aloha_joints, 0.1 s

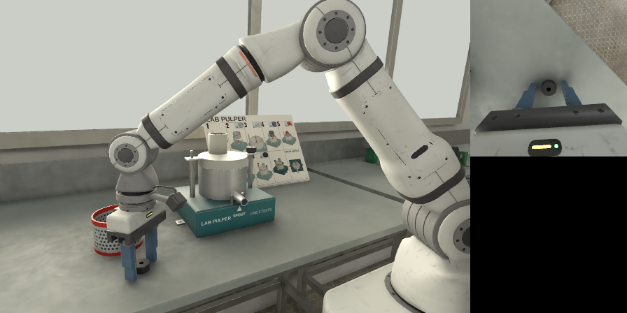R joints -62 34 93 0 53 18, 331 504 15, 0 0 -100, -69 72 0, 52. Torso joints 407. Camera -162 568 332, 86 -46 -21, -47 -88 2
[-1.078, 0.587, 1.625, -0.003, 0.929, 0.315, 0.47, 0.407]

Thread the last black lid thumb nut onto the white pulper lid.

[-1.078, 0.586, 1.624, -0.003, 0.931, 0.315, 0.23, 0.407]
